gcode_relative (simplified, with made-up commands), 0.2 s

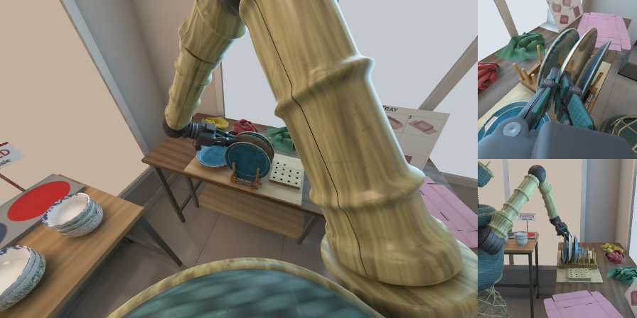R 678 -89 199, 3 -89 -45, -96 10 -26, 6. Base. Head -11 43. Camera 132 -16 609, 72 -14 -68, -19 -98 0

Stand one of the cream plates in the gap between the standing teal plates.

G91 G1 X-0.1 Y0.4 Z-2.4 A0.0 B0.0 C0.0 S0.4
